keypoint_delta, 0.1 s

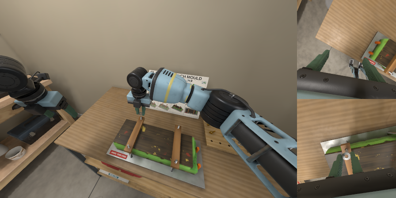R -42 402 366, 0 100 0, 96 0 -27, 22. L -358 313 273, -1 98 21, 100 1 0, 90. Base. Head 0 40. Camera 582, 0 64 77, 100 0 0

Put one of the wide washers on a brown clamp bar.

R500520499521500494478500507 L500500500 B500500500
